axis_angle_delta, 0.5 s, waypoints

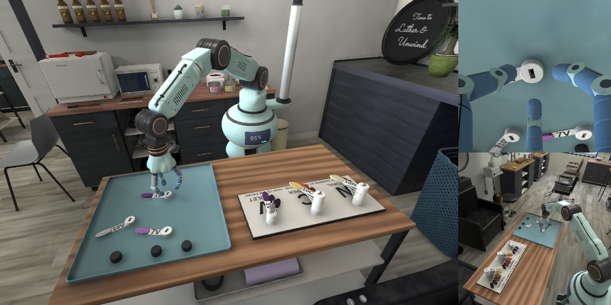R 446 -472 50, 0 -1 -100, 91 42 0, 44, tips 0 -30 146, 26 15 147, -26 15 147. Base. Camera 1083 -363 567, -83 16 -53, 22 98 -3

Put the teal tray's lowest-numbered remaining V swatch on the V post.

position: -0.1 -0.5 -3.0; rotation: -0.27 -0.07 0.96 0.7; thumb: 0.0 0.0 0.0; index: 0.0 0.0 0.0; middle: 0.0 0.0 0.0
base: 0.0 0.0 0.0
